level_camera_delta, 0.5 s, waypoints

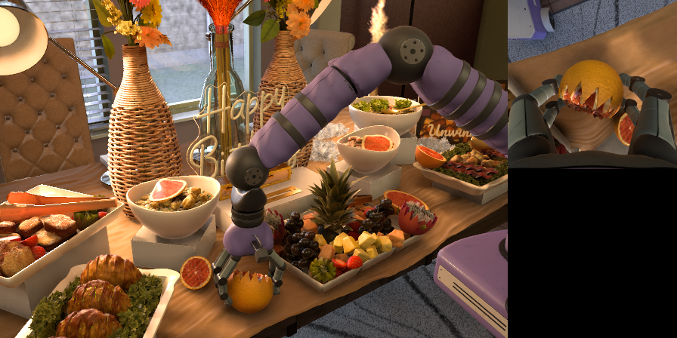R -14 585 794, 0 100 0, -94 0 -33, 78, tips 18 -48 147, 18 46 147, -18 44 147, -18 -49 147. Camera 627, 0 39 92, 100 1 0

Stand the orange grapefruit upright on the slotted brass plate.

R500500500500500500480t500519498i500474496m500474495r500528497
